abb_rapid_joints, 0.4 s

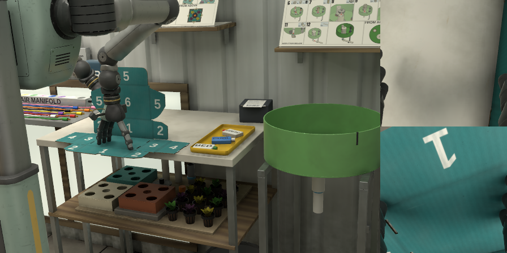R joints 91 6 -123 101 -58 -5 110, 416 -13 838, -1 -1 -100, 28 96 -1, 126, tips 0 -76 145, 23 74 146, 0 74 146, -23 74 147. L joints 65 39 -81 76 -49 14 134, 620 101 894, 12 -65 -75, -98 -19 0, 126, tips 0 74 146, 23 -74 147, 0 -74 147, -23 -74 147. Torso joints 801. Base. Camera -975 -1035 1371, 85 44 -28, 44 -89 -6
T_ROB_R: MoveAbsJ [91.0,5.9,-123.4,101.0,-57.6,-4.7,109.7], vmax, fine, tool0;
T_ROB_R: g_MoveTo 126.1;
T_ROB_R: Set_thumb [0.0,-75.8,144.8];
T_ROB_R: Set_index [23.0,73.8,146.5];
T_ROB_R: Set_middle [0.0,74.0,146.3];
T_ROB_R: Set_ring [-23.0,74.3,146.7];
T_ROB_L: MoveAbsJ [65.3,39.3,-81.4,76.3,-49.3,13.9,134.0], vmax, fine, tool0;
T_ROB_L: g_MoveTo 126.1;
T_ROB_L: Set_thumb [0.0,74.0,145.8];
T_ROB_L: Set_index [23.0,-74.1,146.5];
T_ROB_L: Set_middle [0.0,-74.1,146.5];
T_ROB_L: Set_ring [-23.0,-74.1,146.5];
Set_torso [800.6];
Set_base [0.0,0.0,0.0];

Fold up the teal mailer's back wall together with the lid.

T_ROB_R: MoveAbsJ [89.9,2.3,-124.3,96.5,-60.1,-1.5,109.5], vmax, fine, tool0;
T_ROB_R: Set_thumb [0.0,-75.6,144.8];
T_ROB_R: Set_index [23.0,72.2,147.1];
T_ROB_R: Set_middle [0.0,72.8,146.9];
T_ROB_R: Set_ring [-23.0,71.6,148.0];
T_ROB_L: MoveAbsJ [71.6,33.4,-87.6,81.5,-60.3,0.9,142.8], vmax, fine, tool0;
T_ROB_L: Set_thumb [0.0,77.9,143.6];
Set_torso [799.2];
